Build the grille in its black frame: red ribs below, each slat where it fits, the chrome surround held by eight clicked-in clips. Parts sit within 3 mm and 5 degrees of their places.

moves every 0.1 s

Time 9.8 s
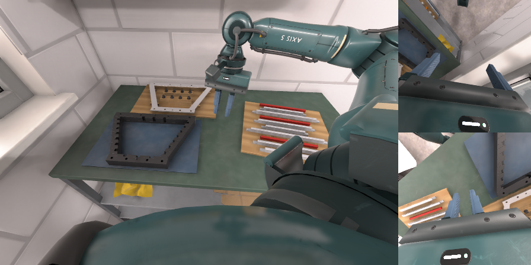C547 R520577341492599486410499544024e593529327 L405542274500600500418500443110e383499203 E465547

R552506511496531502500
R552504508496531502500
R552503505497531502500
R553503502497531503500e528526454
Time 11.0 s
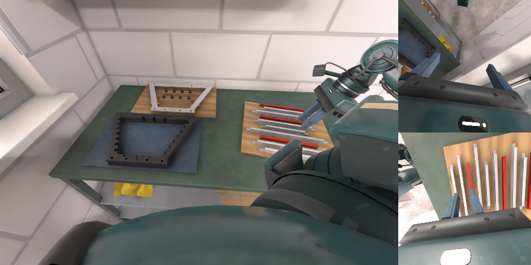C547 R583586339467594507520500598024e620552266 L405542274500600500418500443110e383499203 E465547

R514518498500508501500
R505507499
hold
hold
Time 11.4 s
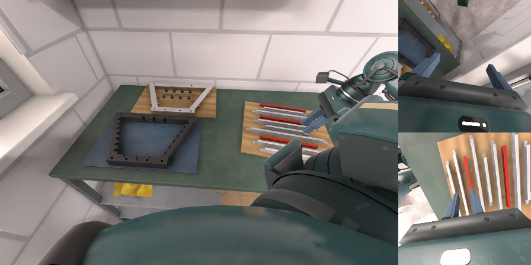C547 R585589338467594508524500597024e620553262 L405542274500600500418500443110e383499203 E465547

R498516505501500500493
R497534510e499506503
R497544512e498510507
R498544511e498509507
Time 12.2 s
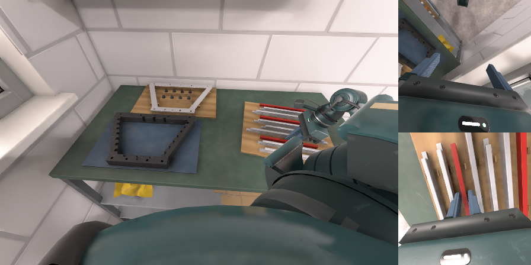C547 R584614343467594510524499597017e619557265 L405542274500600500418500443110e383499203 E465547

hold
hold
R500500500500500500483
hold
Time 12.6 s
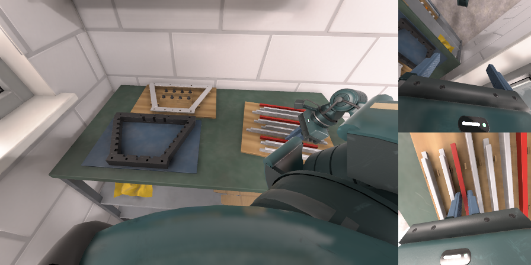C547 R584614343467594510524498597015e619557265 L405542274500600500418500443110e383499203 E465547

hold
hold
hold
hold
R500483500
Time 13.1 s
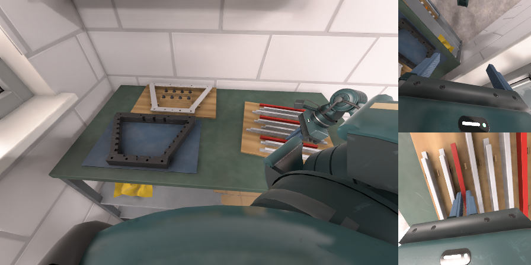C547 R584613343467594510524499597009e619557265 L405542274500600500418500443110e383499203 E465547

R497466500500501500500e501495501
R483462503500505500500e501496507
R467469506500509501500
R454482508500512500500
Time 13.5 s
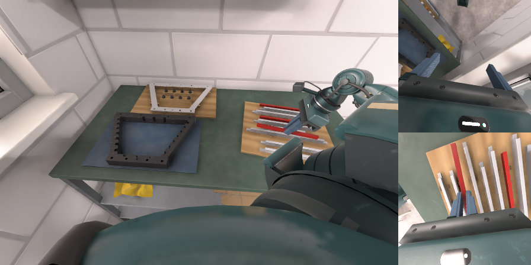C547 R575599345468594513533498594009e620555267 L405542274500600500418500443110e383499203 E465547

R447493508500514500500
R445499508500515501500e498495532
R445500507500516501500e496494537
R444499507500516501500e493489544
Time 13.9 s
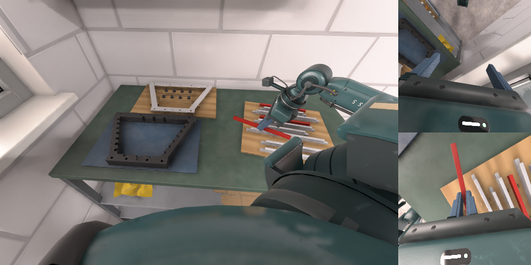C547 R554598347471594518551499586009e619552281 L405541274500600500418500443110e383499203 E465547

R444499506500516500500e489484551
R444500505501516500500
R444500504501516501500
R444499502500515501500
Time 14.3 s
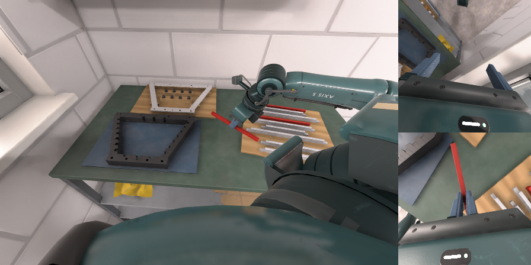C547 R530598349477594524569498572009e612543305 L405542274500600500418500443110e383499203 E465547

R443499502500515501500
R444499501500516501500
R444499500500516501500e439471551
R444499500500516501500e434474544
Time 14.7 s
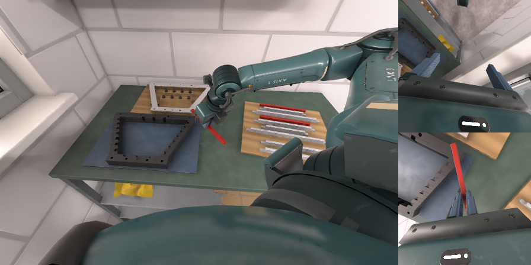C547 R504598349484594529585499553009e590530329 L405542274500600500418500443110e383499203 E465547

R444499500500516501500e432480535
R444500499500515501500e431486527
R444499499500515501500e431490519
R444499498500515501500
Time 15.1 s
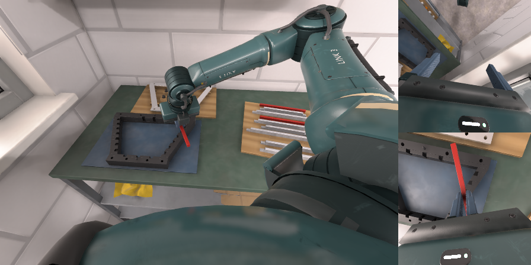C547 R483598349490594532594499534009e560523341 L405542274500600500418500443110e383499203 E465547

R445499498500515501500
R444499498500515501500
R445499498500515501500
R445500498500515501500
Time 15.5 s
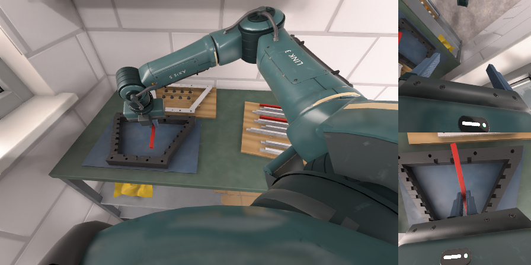C547 R457598348498594533600499509009e532524342 L405542274500600500418500443110e383499203 E465547

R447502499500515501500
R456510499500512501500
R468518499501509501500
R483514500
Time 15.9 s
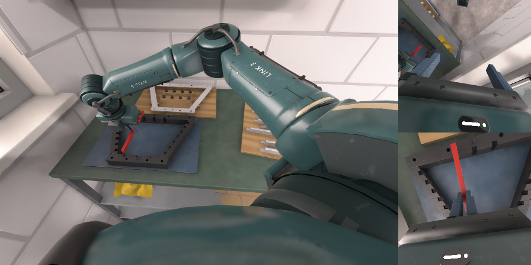C547 R441602348503594533600500493009e511529336 L405542274500600500418500443110e383499203 E465547

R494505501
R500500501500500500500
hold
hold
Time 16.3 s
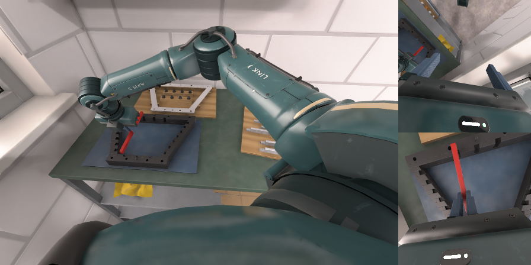C547 R439604348503594534600500492009e509531336 L405542274500600500418500443110e383499203 E465547

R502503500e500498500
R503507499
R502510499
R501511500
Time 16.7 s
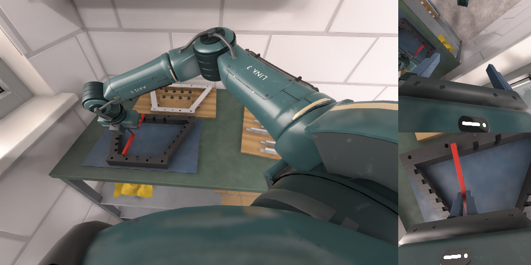C547 R440606347503594534600500492009e509531336 L405542274500600500418500443110e383499203 E465547

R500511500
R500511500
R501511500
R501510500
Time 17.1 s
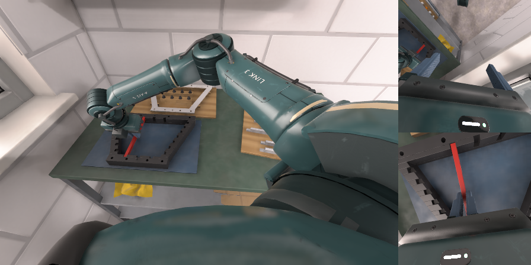C547 R440611347503594534600500493009e509534336 L405542274500600500418500443110e383499203 E465547

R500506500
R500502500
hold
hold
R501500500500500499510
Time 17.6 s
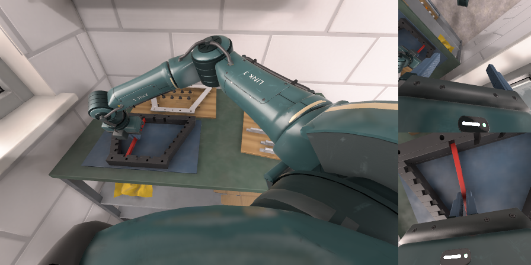C547 R440613347503594533600500493009e509535336 L405542274500600500418500443110e383499203 E465547

R501500500500500499507
R500500500500500500500
hold
hold
hold
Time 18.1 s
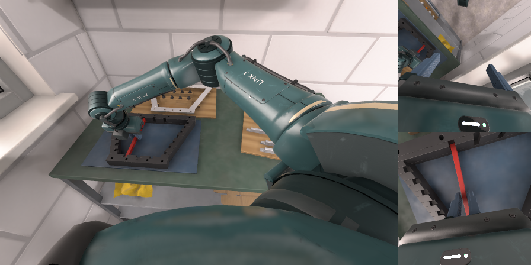C547 R440613347503594533600499493016e508535335 L405542274500600500418500443110e383499203 E465547

R500483500
R503467500500499500500
R516463502500495500500
R531470505500492500508
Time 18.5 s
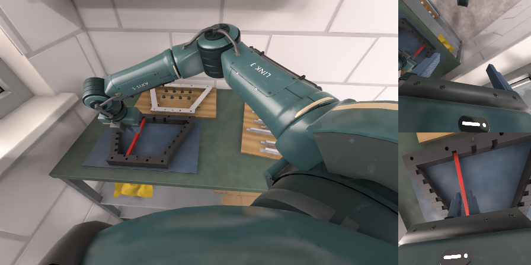C547 R441604348503594534600499494016e513528337 L405542274500600500418500443110e383499203 E465547

R544482508500489500500
R551495508500487499500
R553501508500486499500e559493509
R553501509500486500500e561495504
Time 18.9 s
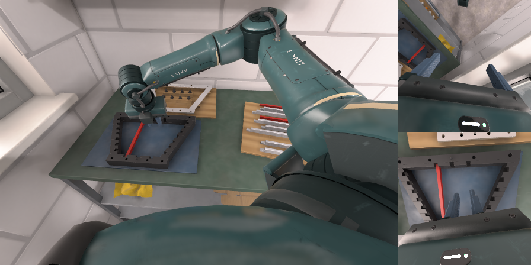C547 R463598351496594534599499514024e536524343 L405542274500600500418500443110e383499203 E465547

R554501509500486500500e563498499
R554502508500486499500
R553501508500486499500
R554501508500486499500
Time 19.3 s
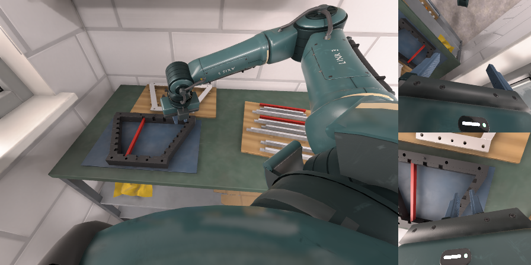C547 R483597354490594532595499532024e564524341 L405541274500600500418500443110e383499203 E465547

R554501508500486499500
R554502507500486499500
R554502508500486499500
R555501508500486499500
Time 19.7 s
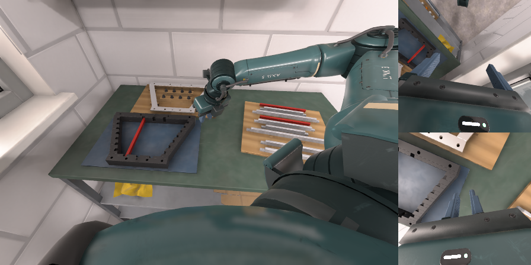C547 R506598357483594530586499551024e591531329 L405541274500600500418500443110e383499203 E465547

R555501507500485499500
R554501507500485499500
R554501507500486499500
R554501507500486500500
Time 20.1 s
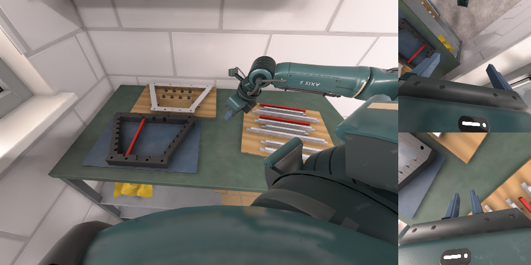C547 R531598361477594525571499570024e609540309 L405541274500600500418500443110e383499203 E465547

R554502507499485500500e520520461
R554502507499485499500e515520465
R553501506500486499500
R554501506500486499500
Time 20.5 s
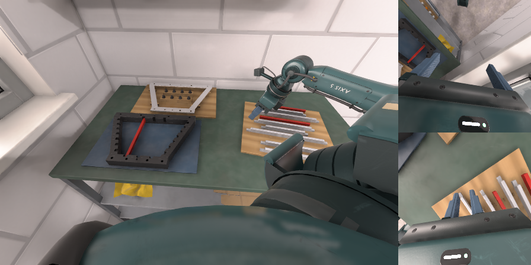C547 R554599364472594520555499583024e616549294 L405542274500600500418500443110e383499203 E465547

R554501506500485500500
R554501506500485500500e503507487
R553501507500486499500e501506493
R550501507500486499500e500502499
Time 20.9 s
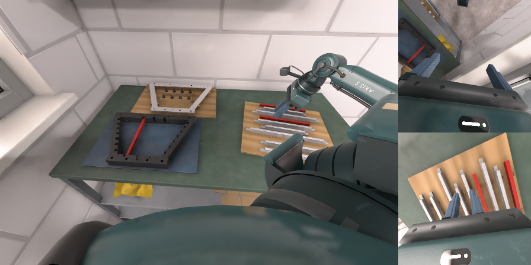C547 R577599367468594513537499593024e617551288 L405542274500600500418500443110e383499203 E465547

R541501505500488500500e500498501
R530500503500492500500e499500503
R516500502501496499500e499501503
Re500499501
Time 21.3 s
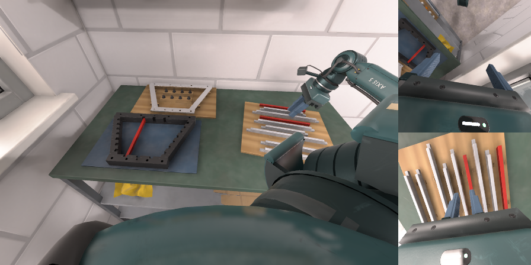C547 R591599369466594510524499597024e617551289 L405542274500600500418500443110e383499203 E465547

hold
R499500500500500500500
hold
R500501501500500500493
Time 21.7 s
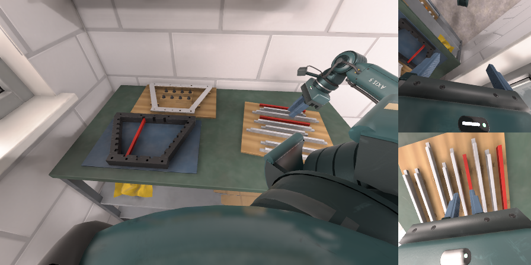C547 R591599369467594510524499597024e617551289 L405542274500600500418500443110e383499203 E465547

R502509506
R503517511
R503522511499500500500
R502523508
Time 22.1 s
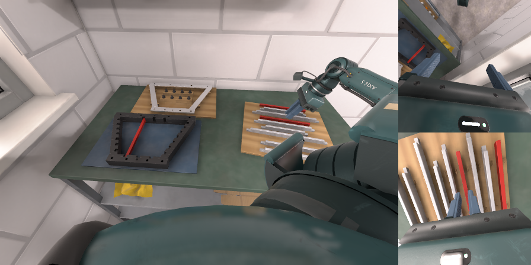C547 R592607372467594509524500597017e616550292 L405542274500600500418500443110e383499203 E465547

R501522503e498502505
R500519501
R500511500
hold
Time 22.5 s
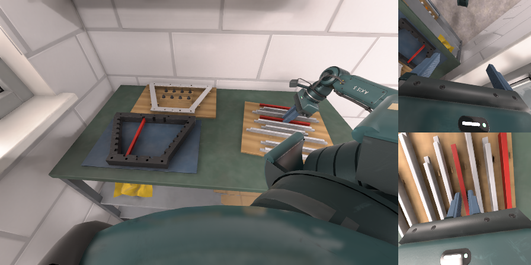C547 R592613373467594509524499597017e616550294 L405542274500600500418500443110e383499203 E465547

hold
R500500500
R500500500500500500483
hold
R500500500
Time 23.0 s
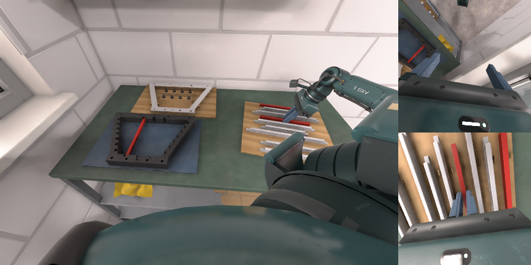C547 R592613373467594509524499597009e616550294 L405542274500600500418500443110e383499203 E465547

hold
hold
hold
R499483500
R496467499500501500500
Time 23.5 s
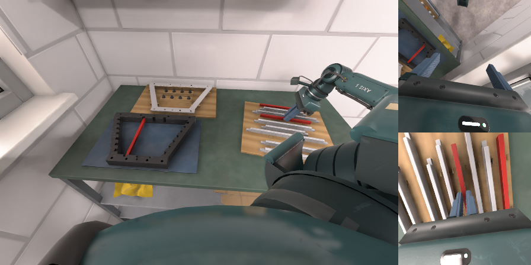C547 R591608373467594509524499597009e616550294 L405542274500600500418500443110e383499203 E465547

R483463497500505500500e502501494
R468470494500509500500e502503493
R455482493500513500500e501502496
R449494492500515500500e500499500
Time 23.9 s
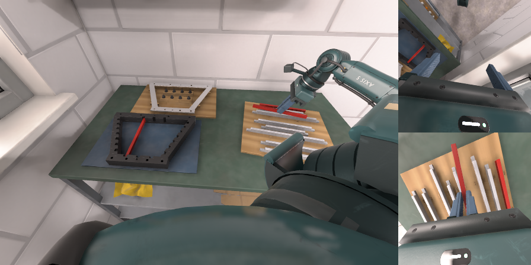C547 R577598370469594514539499592009e617550291 L405542274500600500418500443110e383499203 E465547

R446500491500515500500e499497504
R446501491500515501500e498496508
R445500491500515501500
R446499491500515501500
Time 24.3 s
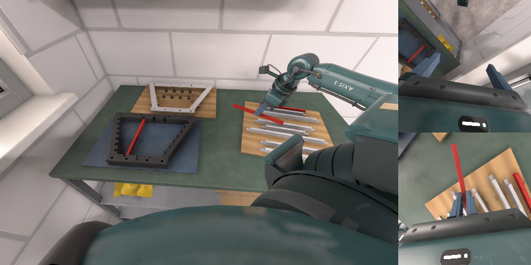C547 R557598367472594520556499583009e616548295 L405542274500600500418500443110e383499203 E465547

R446499491500516500500
R446500491500516500500
R446500491500516501500
R446499491500515501500
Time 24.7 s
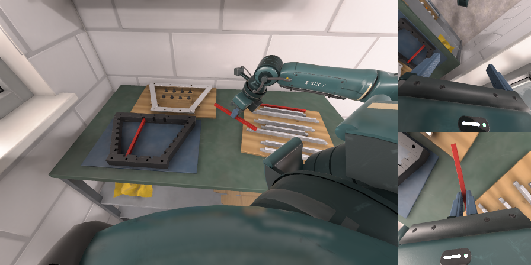C547 R531598362478594526575499566009e609541309 L405542274500600500418500443110e383499203 E465547

R446499490500515501500
R446499490500516501500e458477544
R446500491500516501500e451475543
R446499491500516501500
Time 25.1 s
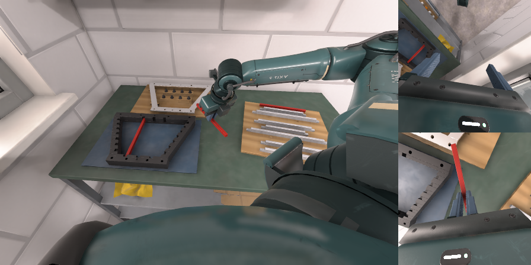C547 R511598358484594530586499550009e592531328 L405542274500600500418500443110e383499203 E465547

R446499490500516501500
R446499489500515501500
R445500489500515501500
R446500489500515501500e432489516
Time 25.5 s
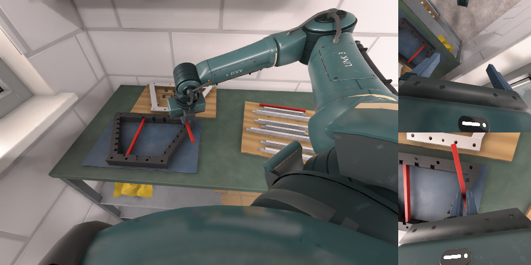C547 R485598353492594533596499527009e565525340 L405541274500600500418500443110e383499203 E465547

R446499489500515500500
R446499489500515501500
R447500489500516501500
R449502489500515501500
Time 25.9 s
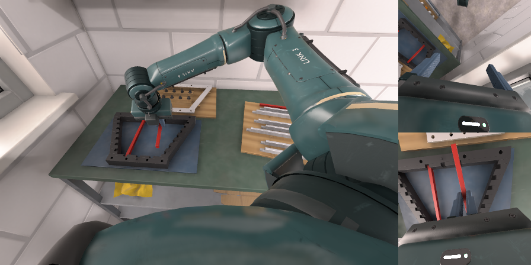C547 R462598349500594534600499504009e537523343 L405542274500600500418500443110e383499203 E465547

R457510491500512500500
R468518493500509500500
R483514497
R494505499500501501500
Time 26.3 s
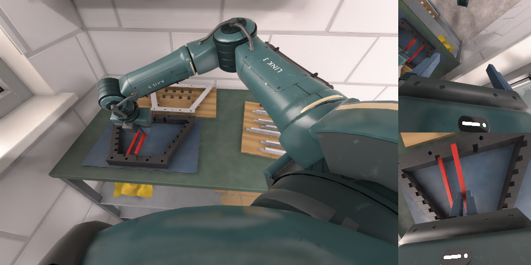C547 R451603346504594534600499493009e520528340 L405542274500600500418500443110e383499203 E465547

hold
hold
R501505501
R501510501
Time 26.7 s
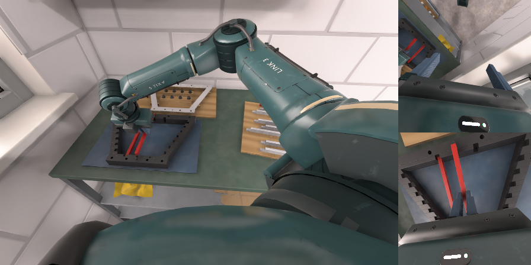C547 R451604346503594534600499493009e520528340 L405542274500600500418500443110e383499203 E465547

R501514501
R500514500
R500514500
R500513500
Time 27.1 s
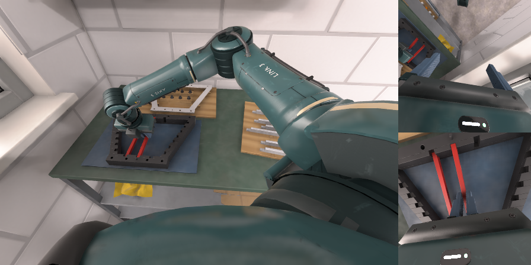C547 R451611346503594534600499493009e519531340 L405542274500600500418500443110e383499203 E465547

R500508500
R500503500
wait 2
R500502500500500500510
R500502500500500500507
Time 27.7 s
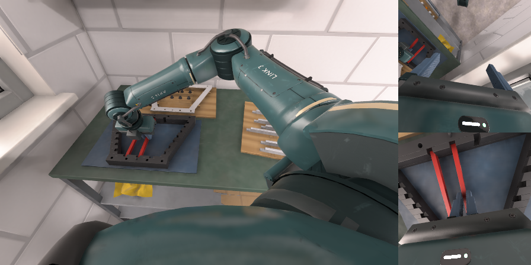C547 R451612347503594534600499493009e518533340 L405542274500600500418500443110e383499203 E465547

hold
hold
hold
hold
R501482500e503487500
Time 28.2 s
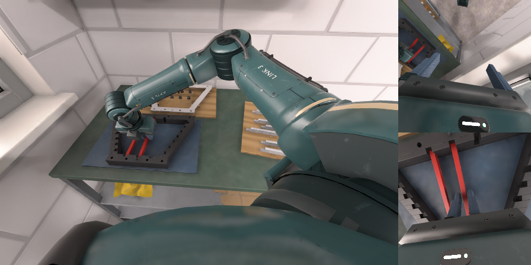C547 R451612346503594534600499493016e518533340 L405542274500600500418500443110e383499203 E465547

R504466501500499500500e509478501
R517463506500495500500e526477505
R532472511500491500508e540481507
R544484516500489500500
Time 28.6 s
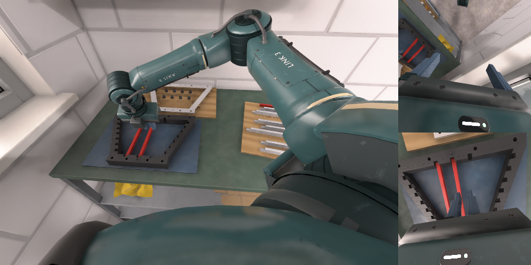C547 R458599349500594534600500500017e529524342 L405542274500600500418500443110e383499203 E465547

R550495517500487500500
R552500518500486499500
R552501518500486499500
R552501518500486499500
